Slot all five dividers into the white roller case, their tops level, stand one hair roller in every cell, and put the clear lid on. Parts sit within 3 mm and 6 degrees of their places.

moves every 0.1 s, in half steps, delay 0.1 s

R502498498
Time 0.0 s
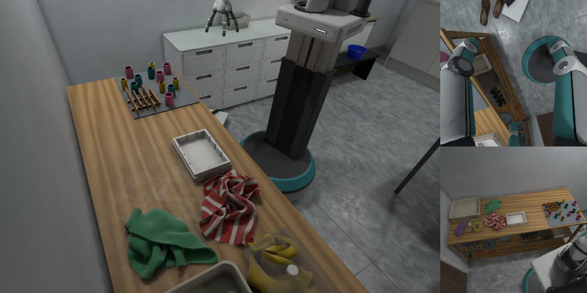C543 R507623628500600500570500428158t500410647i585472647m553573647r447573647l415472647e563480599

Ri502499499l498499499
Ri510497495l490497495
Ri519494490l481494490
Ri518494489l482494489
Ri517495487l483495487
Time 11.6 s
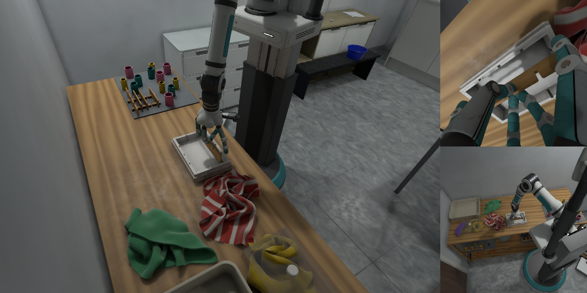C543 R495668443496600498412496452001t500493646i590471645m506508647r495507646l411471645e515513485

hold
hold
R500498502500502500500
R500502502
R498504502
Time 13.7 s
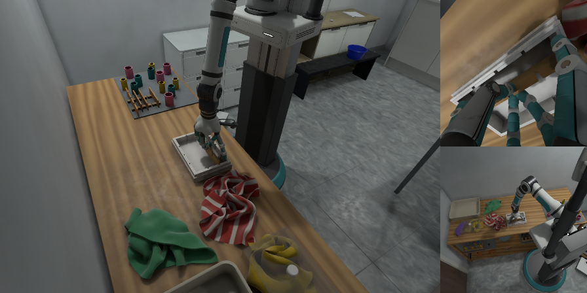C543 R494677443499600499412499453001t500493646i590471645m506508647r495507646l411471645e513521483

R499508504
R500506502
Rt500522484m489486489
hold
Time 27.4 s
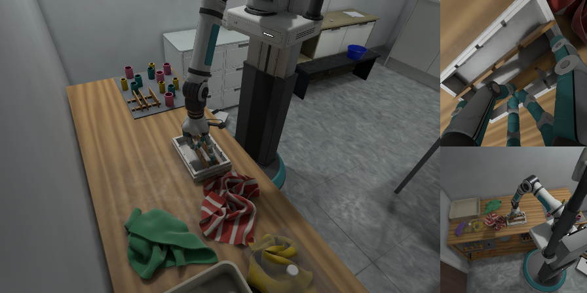C543 R483674438500600499410499455001t500493646i589471645m506507647r494508646l411471645e508522484

hold
hold
R499488508
R499476508
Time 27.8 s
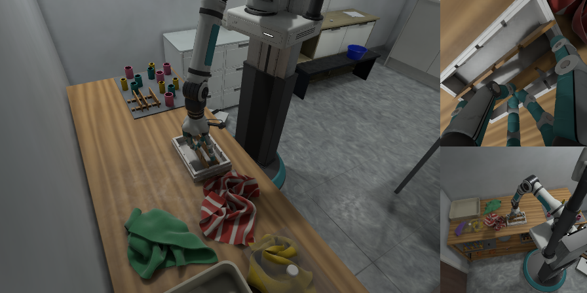C543 R483673439500600498410499455001t500493646i589471645m506507647r494508646l411471645e508522485

R499468506
R499468504
R500470502
R500476502498500498500
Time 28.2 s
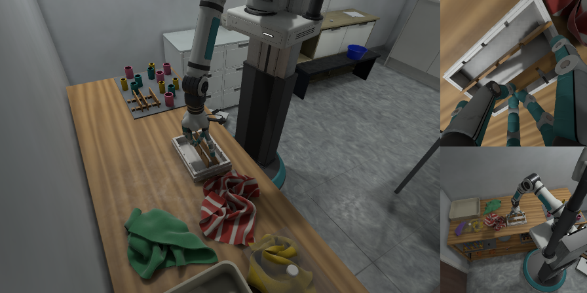C543 R483668439500600498410499455001t500493646i589471645m505507647r494508646l411471645e508518486

R499494506489500494500
R499514510479500491500
R497516510481500493500
R497506508
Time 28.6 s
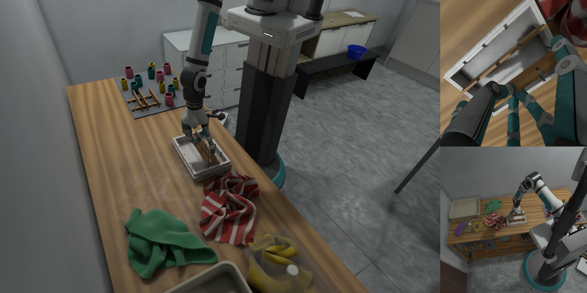C543 R483667440504599491410499456001t500493646i589471645m505507646r494508646l411471645e506515489

R499500504496500499500
R502498502
hold
hold
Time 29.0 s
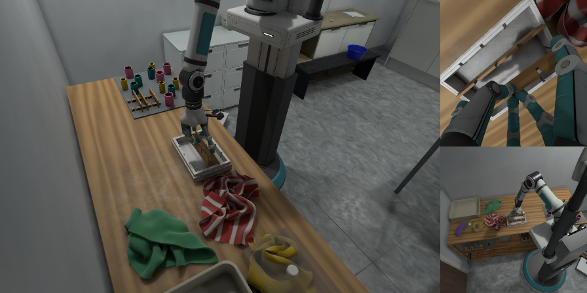C543 R483668440505599486410498456001t500493646i589471645m505507646r494508646l411471645e505516489

R500500502
R500502502502502500500
R502504502
R502506502502500502500
R500506500504500502500
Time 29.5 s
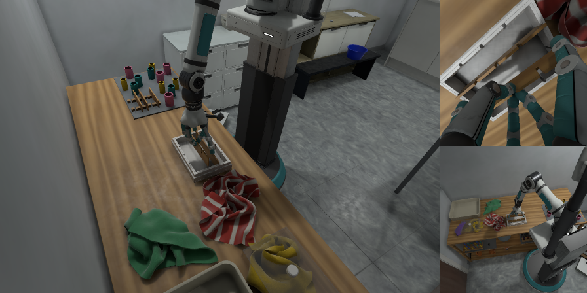C543 R483669440504599487410498456001t500493646i589471645m505507646r494508646l411471645e505516489

R500508500
R500508500504500501500
R500510502504500501500
R500508500504500502500
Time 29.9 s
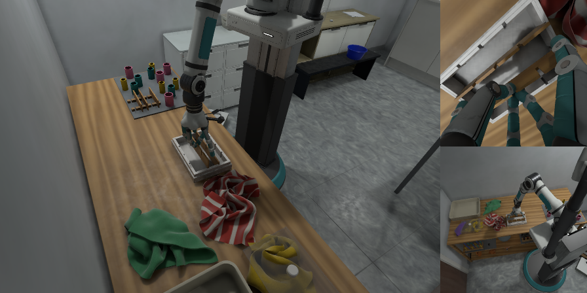C543 R483671440503599490410499456001t500493646i589471645m505507646r494508646l411471645e505519487

R500508500
R502508502504500501500
R502510502
R500508502
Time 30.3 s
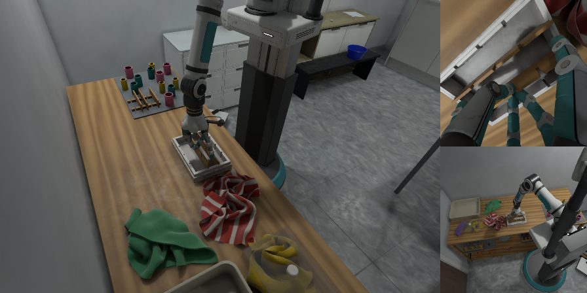C543 R483673439502600493410499456001t500493646i589471645m505507646r494508646l411471645e506521486

R500508502
R500508502
R502508502
R502508502
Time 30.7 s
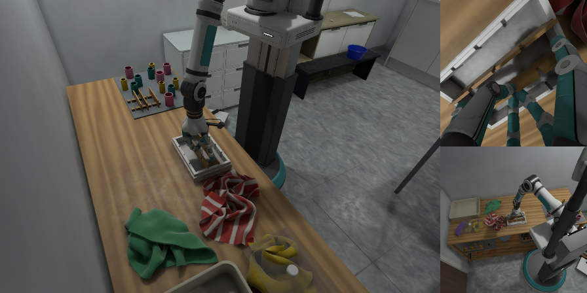C543 R483676439502600493410499456001t500493646i589471645m505507646r494508646l411471645e505524485

R500506502
R500506502
R499504504
R499502504
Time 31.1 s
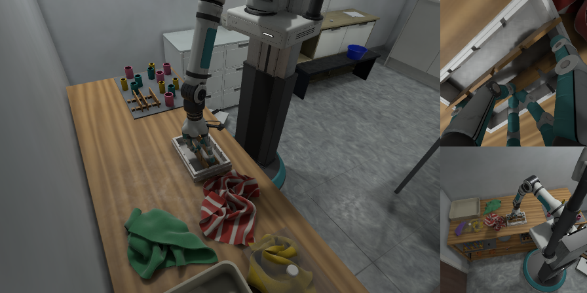C543 R483678439503600493410499456001t500493646i589471645m505507646r494508646l411471645e505525485

hold
hold
R500498502
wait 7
Rt499515490m489487489r509490492
Rt500504497m497496497r503497498
Rt500499500m501500500r500501500
hold
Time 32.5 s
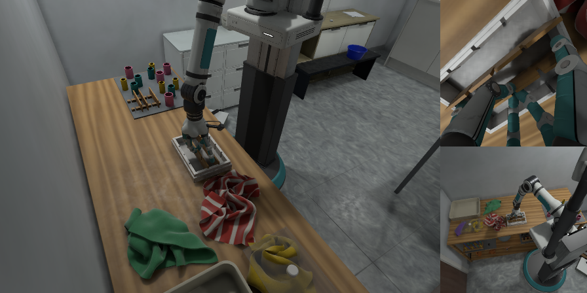C543 R483678439502600493410499456003t500492646i589471645m506508647r494508646l411471645e505525485

Rm500500499r500500499
Rt500500499m500501499r500500499
Rt500497499m501502499r498502499
Rt500496500m501502500
Rt500497500m501502500r499501500
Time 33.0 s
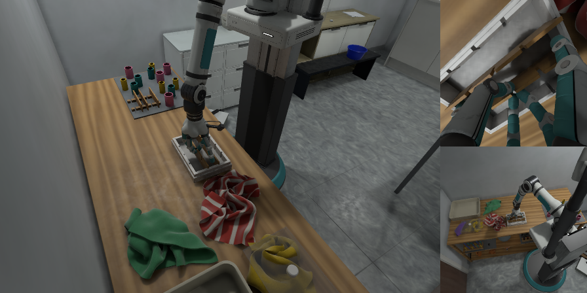C543 R483678439503600493410499456008t500489646i589471645m508510646r492510645l411471645e505525485

Rt500498500i511497494r500501501l489497494
R500494502t500498500i513496492r500501501l487496492
R500478502i513496492l484495489
R499462508t500499501i511496492m500501500l487496491
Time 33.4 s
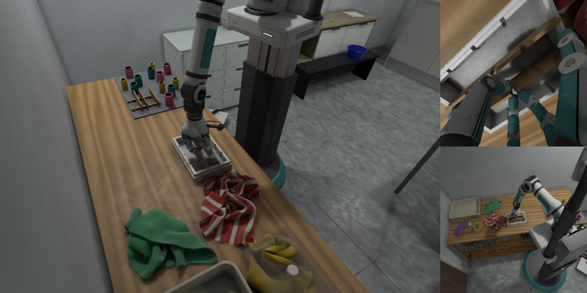C543 R483676439503600493410499456013t500486646i601468638m509511646r492512646l400467639e505524485

R489454523i508497494l490497492
R476458543i507498495l493498494
R457472571i505498496
R443488596502498500500i504499497
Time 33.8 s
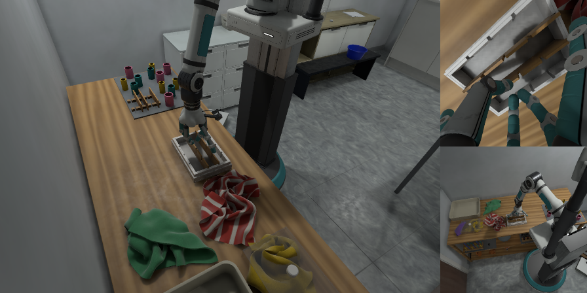C543 R480669445502600493410499456013t500485647i610464632m509512646r492512646l390464631e504517489

R433498610
R431498614504498502500
R430498618
R430498618504498502500
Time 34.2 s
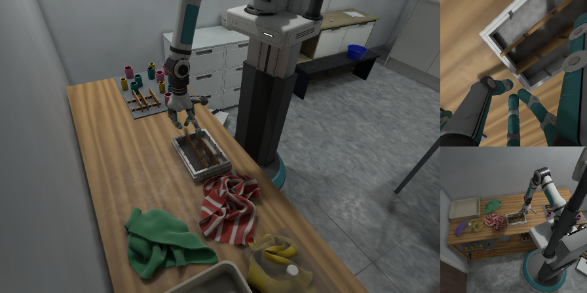C543 R465668469502600495411499455013t500485647i613464629m509512646r492512646l388464630e494512500

R428500620504498501500
R428500618504498501500
R430500618504498502500
R430498618504498502500
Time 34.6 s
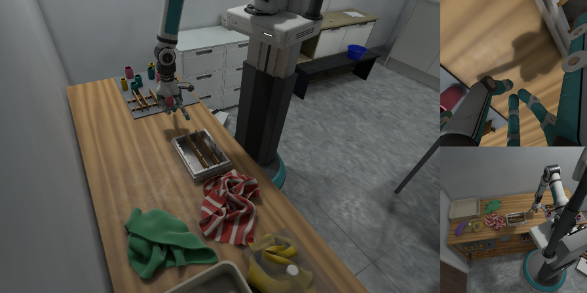C543 R450668494502600496411500453013t500485647i613464630m509512646r492512646l388464630e482511514

R430498618504498501500
R430498618504498501500
R429498616504498502500
R433500610504498502500
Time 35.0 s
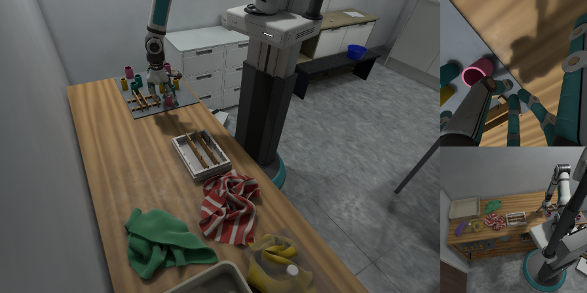C543 R435668519501600498412500452013t500485647i613464630m509512646r492512646l388464630e474512531

R441506595
R456512575
R472520547
R489524523
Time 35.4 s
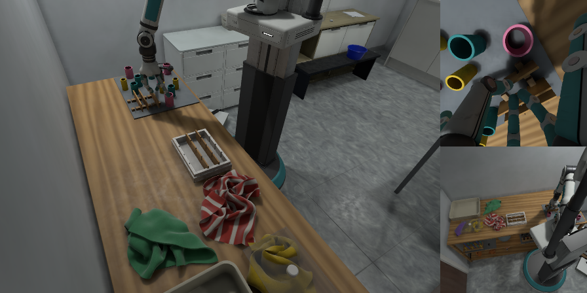C543 R423670538501600499413500451013t500485647i613464630m509512646r492512646l388464630e468516545

R497514506
R502502500502500502500
hold
R502498500
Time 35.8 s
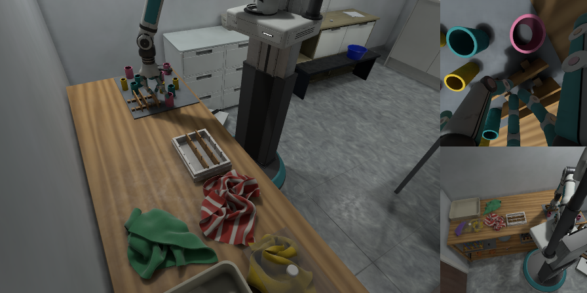C543 R422673540500600500413500451013t500485647i613464630m509512646r492512646l388464630e466519546

hold
hold
R502498498
hold
hold
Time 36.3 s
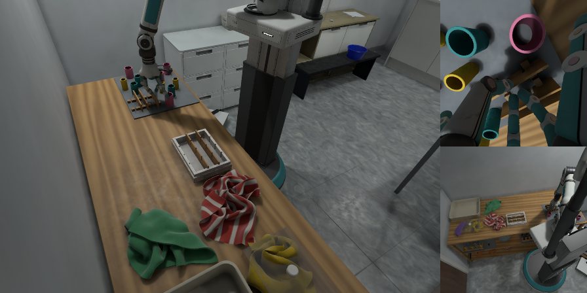C543 R422673539500600500413500451013t500485647i613464630m509512646r492512646l388464630e466519546

R502500500
R502508500
R504516501
R502520500
R502518500
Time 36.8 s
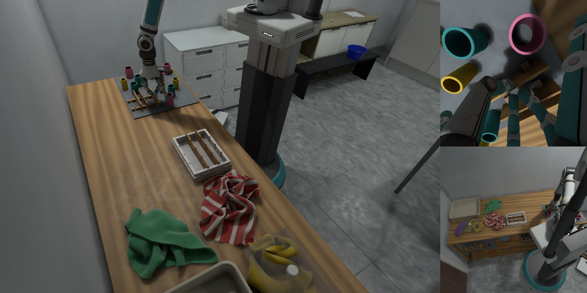C543 R422675539500600500413500451013t500485647i613464630m509512646r492512646l388464630e466520546

R502510500
R502502500
hold
hold
R504500501t500504500m498497500r502498500
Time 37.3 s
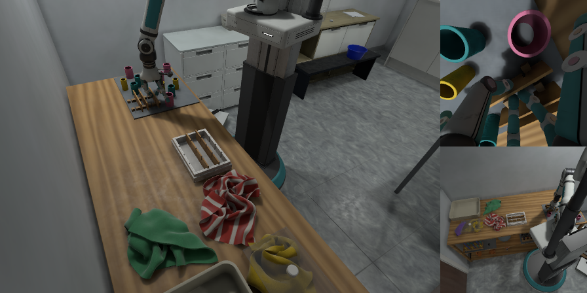C543 R422678539500600500413500451013t500485647i613464630m509512646r492512646l388464630e465523546

R502502500t500505500m497496500r502496500
Rt500505500r502496500
Rt500505500m497496500r503496500
Rt500501500m497495500r504496500
